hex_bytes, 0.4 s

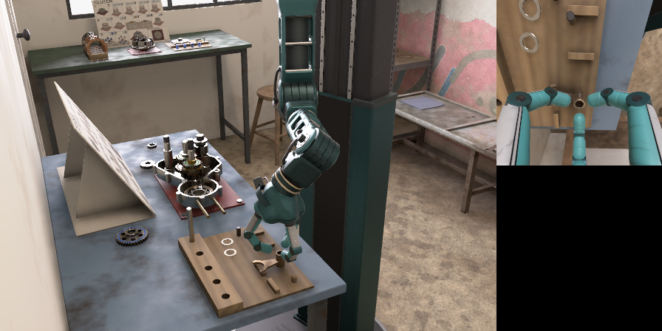R 46 614 869, 0 100 0, 100 0 -8, 29, tips 0 -23 137, 19 11 137, -20 11 136. Base. Camera 1451, -1 43 90, 100 3 0

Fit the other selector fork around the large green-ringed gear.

8007FD862800800800CD7800800800800800800800800800800800800
